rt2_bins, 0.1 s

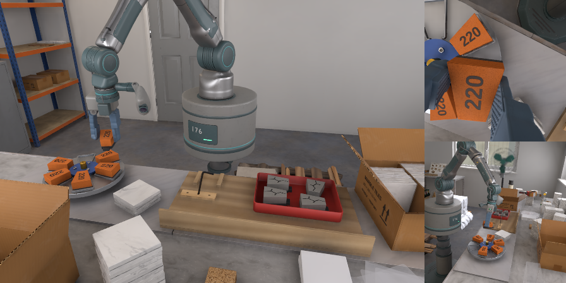R 547 -96 962, -10 -8 -99, -44 90 -3, 51. Base. Camera 1157 610 1353, -79 -44 -42, -49 87 -1

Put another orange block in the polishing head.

0 126 106 127 127 131 137 139 128 128 128
